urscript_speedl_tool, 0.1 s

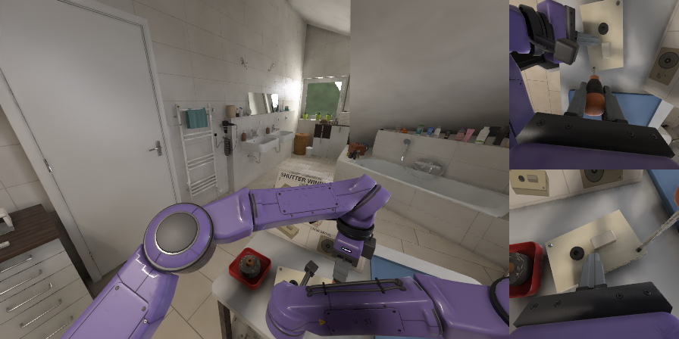R 139 535 327, 35 73 58, 85 1 -53, 0. L 215 387 296, 1 100 0, 60 0 80, 29. Base. Camera 591, 0 38 93, 100 0 0

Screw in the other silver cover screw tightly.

speedl(in_tool([0.000, 0.000, 0.000, 0.00, 0.00, 0.00]), a=5) # right
rq_move(255) # right
speedl(in_tool([-0.002, 0.006, 0.000, 0.02, 0.01, 2.19]), a=5) # left
rq_move(255) # left
set_base([0.000, 0.000, 0.00])
